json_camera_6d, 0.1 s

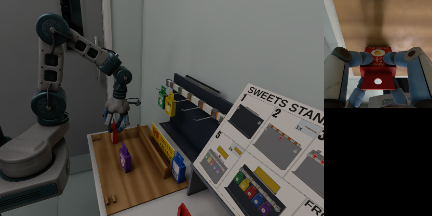R -231 94 880, -23 90 36, -34 27 -90, 36, tips 0 -27 156, 28 0 156, 0 28 156, -28 0 156. Base. Camera 1400, 7 -90 -43
{"arm": {"position": [-0.231, 0.094, 0.880], "rotation": [0.912, 0.330, -0.245, -0.340, 0.271, -0.900], "gripper": 0.036, "thumb": [0.000, -0.027, 0.156], "index": [0.028, 0.000, 0.156], "middle": [0.000, 0.028, 0.156], "ring": [-0.028, 0.000, 0.156]}, "base": [0.000, 0.000, 0.000]}

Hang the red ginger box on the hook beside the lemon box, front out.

{"arm": {"position": [-0.231, 0.094, 0.880], "rotation": [0.912, 0.330, -0.245, -0.340, 0.271, -0.900], "gripper": 0.021, "thumb": [0.000, -0.021, 0.154], "index": [0.017, 0.000, 0.152], "middle": [0.000, 0.017, 0.152], "ring": [-0.018, 0.000, 0.152]}, "base": [0.000, 0.000, 0.000]}
